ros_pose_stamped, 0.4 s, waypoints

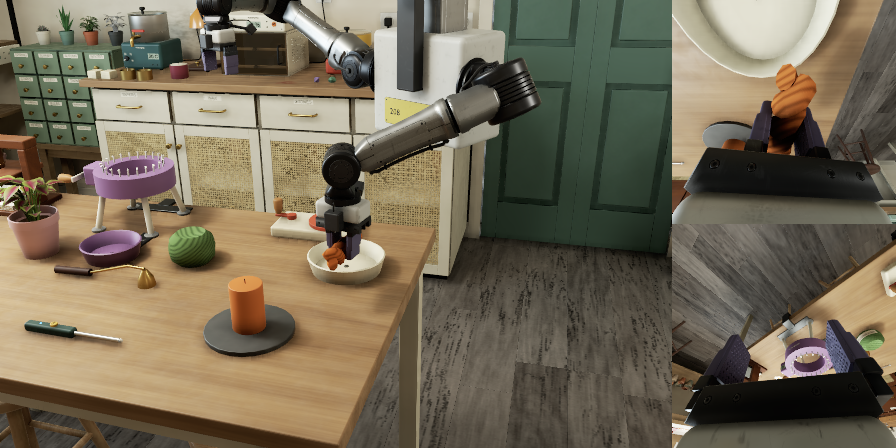R 373 -457 351, 0 0 -100, 0 100 0, 94. L 578 255 101, 1 0 -100, -33 94 0, 29. Base. Camera 1369 1129 656, -61 -69 -39, -74 67 -3
right_pose: {position: {x: 0.3727, y: -0.4574, z: 0.3509}, orientation: {x: 0.000, y: -1.000, z: 0.000, w: 0.000}}
right_gripper: {position: 0.0940}
left_pose: {position: {x: 0.5783, y: 0.2552, z: 0.1009}, orientation: {x: -0.166, y: 0.986, z: 0.001, w: 0.003}}
left_gripper: {position: 0.0287}
base: {forward: 0.0000, left: 0.0000, turn_left: 0.000}

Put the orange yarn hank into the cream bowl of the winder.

right_pose: {position: {x: 0.3727, y: -0.4573, z: 0.3510}, orientation: {x: 0.000, y: -1.000, z: 0.000, w: 0.000}}
left_pose: {position: {x: 0.5118, y: 0.1880, z: 0.0902}, orientation: {x: 0.069, y: 0.998, z: 0.002, w: 0.000}}
left_gripper: {position: 0.0000}
base: {forward: -0.0004, left: 0.0005, turn_left: 0.001}
